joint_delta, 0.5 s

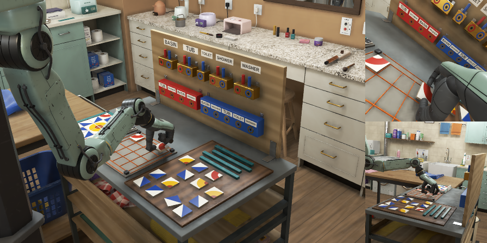R joints -6 12 88 -16 -65 27, 669 26 38, 2 1 -100, 94 -33 2, 25, tips 22 25 129, 22 86 131, 8 53 77, -14 50 69. Torso joints 767. Base. Camera -563 -786 893, 78 44 -45, 48 -88 -4

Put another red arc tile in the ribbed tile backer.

R488515458493527520485t500509497i501491497m500501499r500502499 B500500500
